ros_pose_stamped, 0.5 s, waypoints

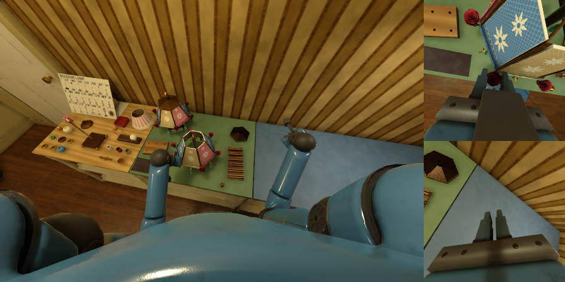R 489 -432 275, 60 -32 -74, 29 -77 57, 13. L 434 167 161, 34 -8 -94, -25 -97 0, 31. Base. Camera 100 -5 884, 54 -3 -84, -6 -100 0
right_pose: {position: {x: 0.4890, y: -0.4316, z: 0.2750}, orientation: {x: 0.903, y: 0.231, z: 0.269, w: 0.244}}
right_gripper: {position: 0.0129}
left_pose: {position: {x: 0.4342, y: 0.1666, z: 0.1609}, orientation: {x: 0.976, y: -0.125, z: 0.175, w: 0.020}}
left_gripper: {position: 0.0312}
base: {forward: 0.0000, left: 0.0000, turn_left: 0.000}

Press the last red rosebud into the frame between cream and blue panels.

right_pose: {position: {x: 0.4895, y: -0.4314, z: 0.2756}, orientation: {x: 0.902, y: 0.231, z: 0.269, w: 0.244}}
left_pose: {position: {x: 0.4335, y: 0.1659, z: 0.1487}, orientation: {x: 0.976, y: -0.125, z: 0.175, w: 0.021}}
left_gripper: {position: 0.0222}
base: {forward: 0.0001, left: 0.0005, turn_left: 0.000}
